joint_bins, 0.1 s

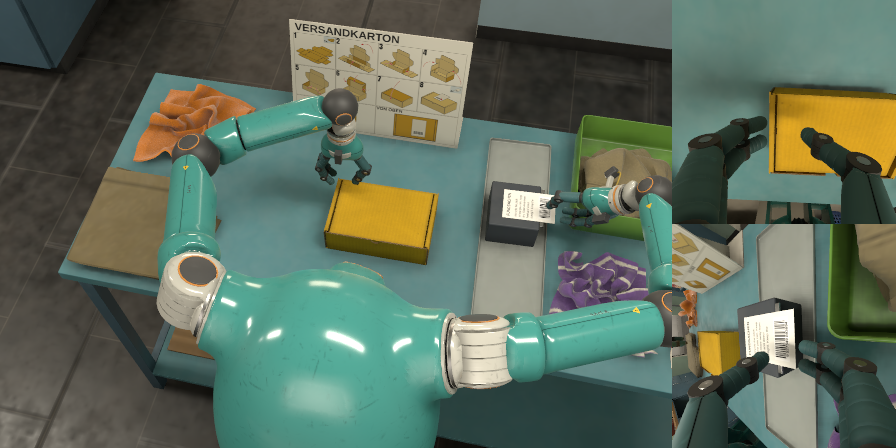R joints 47 79 -45 76 -52 65 -95, 507 -386 907, 22 63 -74, 4 -77 -64, 32, tips 0 -25 145, 12 24 147, -12 24 146. L joints 82 40 -60 91 -100 97 -25, 487 90 932, 0 1 -100, 0 -100 -1, 36, tips 0 27 146, 12 -26 147, -12 -26 147. Torso joints 477. Base. Camera -466 -176 2287, 52 16 -84, 22 -97 -5

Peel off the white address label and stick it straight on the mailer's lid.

125 125 129 127 130 126 125 65 128 128 128 128 128 128 128 128 128 128 128 128 128 128 128 128 74 128 128 128 128 128 128 128 128 128 128 128 128 128
